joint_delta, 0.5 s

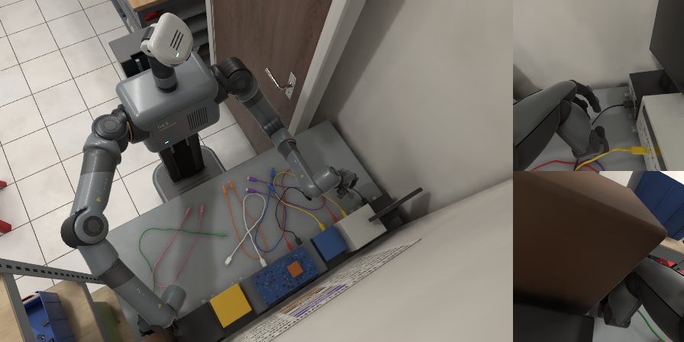R joints 89 57 -121 66 -97 68 -37, 618 -410 38, 25 -3 -97, -27 -96 -4, 0, tips 8 38 105, 25 55 110, 6 45 63, -14 43 56. L joints 21 24 -4 95 -13 -110 115, 576 432 121, 38 5 -92, 33 -94 9, 13, tips 17 -26 108, 26 -67 109, 6 -44 74, -13 -40 67. Torso joints 696. Base. Camera 674 -149 1342, -26 25 -93, 53 84 7

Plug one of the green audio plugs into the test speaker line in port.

R511558490592460449569508t506490502i501510498m500499505r500499505 L503498498498499498501501t499500500i500500500m500500500r500500500 B500500502
